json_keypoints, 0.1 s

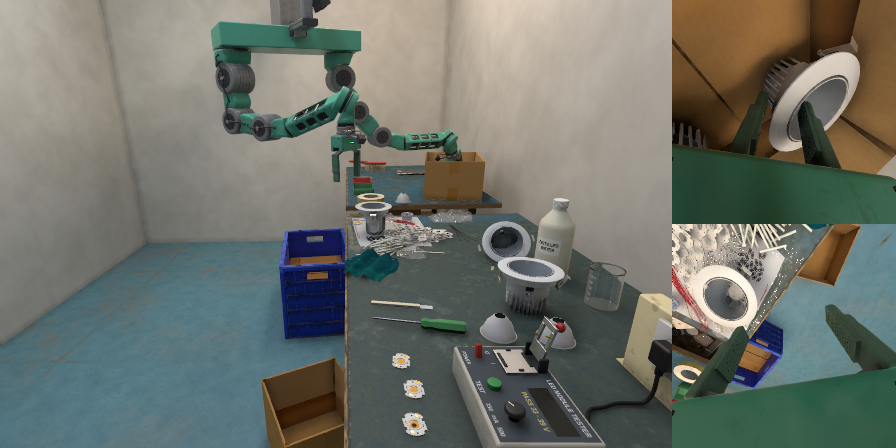R 476 5 244, 0 1 -100, 41 -91 0, 104. L 75 913 88, -19 51 -84, -28 79 55, 39. Base. Camera 1605 -603 480, -85 42 -31, 45 89 -3
{"right": {"points": [475.7, 4.8, 363.6, 450.7, 62.1, 243.9, 501.2, -51.2, 243.4]}, "left": {"points": [98.2, 851.1, 188.5, 67.2, 936.0, 104.2, 83.6, 889.2, 71.8]}, "base": [0.0, 0.0, 0.000]}

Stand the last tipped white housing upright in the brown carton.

{"right": {"points": [475.7, 4.8, 363.7, 450.6, 62.0, 244.0, 501.2, -51.2, 243.5]}, "left": {"points": [100.1, 846.4, 195.5, 69.1, 931.3, 111.2, 85.5, 884.5, 78.8]}, "base": [0.2, -0.2, 0.000]}
